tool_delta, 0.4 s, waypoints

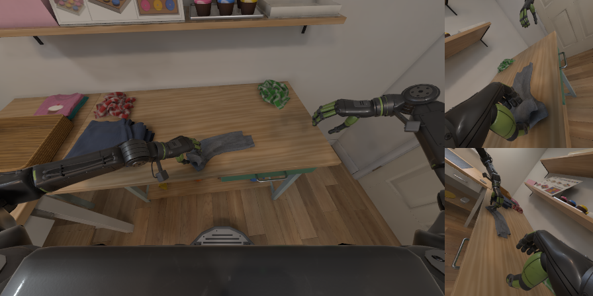R 381 407 389, -33 94 11, -89 -34 30, 58, tips 15 10 125, 21 83 126, 4 83 126, -12 83 122, -28 86 109. L -120 513 322, 21 96 18, -75 27 -60, 42, tips 15 -18 124, 21 -75 125, 4 -75 126, -13 -76 122, -27 -78 110. Base. Head 0 54. Camera 1420, 0 81 58, 100 0 0

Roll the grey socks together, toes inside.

R500500500500500500501t500500500i500500500m500500500r500500500l500500500 L500504521t501499499i500500500m500500499r500500500l500500500 B500500500 E501500
